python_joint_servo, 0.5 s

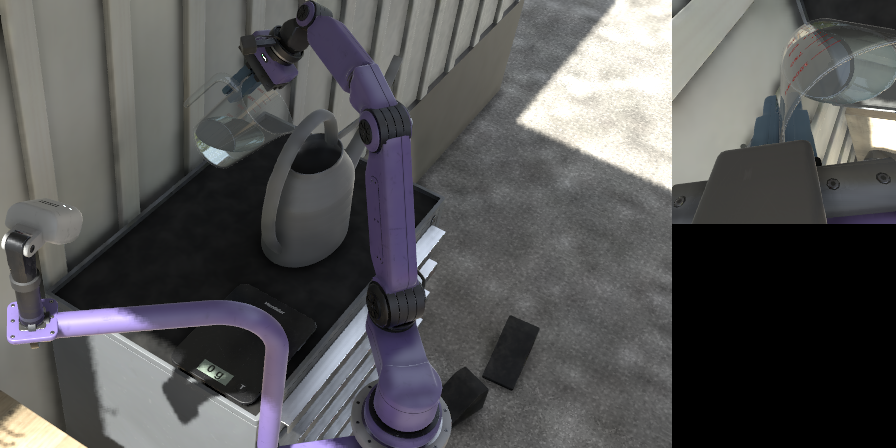R joints 3 -15 19 70 33 73 61, 552 200 282, 17 58 -80, -77 -43 -48, 8. Camera -817 444 1312, 68 -24 -69, -23 -97 11
arm.servo_j([0.046, -0.257, 0.335, 1.230, 0.581, 1.281, 1.072])
arm.gripper.move(0.008)

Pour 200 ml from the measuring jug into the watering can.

arm.servo_j([0.127, -0.255, 0.236, 1.351, 0.608, 1.075, 1.225])
arm.gripper.move(0.000)
